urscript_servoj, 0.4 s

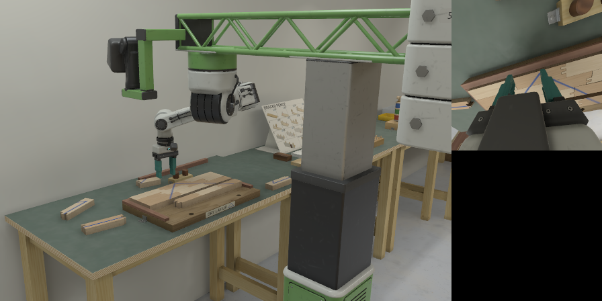R joints 68 87 -110 111 80 -72 50, 793 -183 100, 0 1 -100, -10 -99 -1, 56. Torso joints 503. Base. Camera -613 916 677, 67 -69 -26, -72 -70 1
servoj([1.1902, 1.5219, -1.9277, 1.9321, 1.3957, -1.2499, 0.8804])
rq_move(104)
set_torso([0.503])
set_base([0.000, 0.000, 0.0000])

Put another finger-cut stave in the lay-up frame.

servoj([1.0824, 1.4786, -1.8680, 1.7144, 1.4359, -1.2849, 1.3985])
set_torso([0.505])
set_base([0.000, 0.000, -0.0001])
